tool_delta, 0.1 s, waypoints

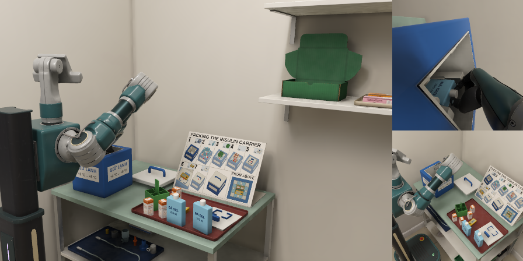R -423 526 1708, 24 80 55, -90 -2 43, 8, tips 17 30 124, 16 62 127, 7 45 62, -10 43 56, -22 41 51. Base. Camera 677, 0 22 98, 100 -2 0

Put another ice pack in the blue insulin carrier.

R499500499499500500505t500496500i500502499m500500500r500499500l501499501 B500500500
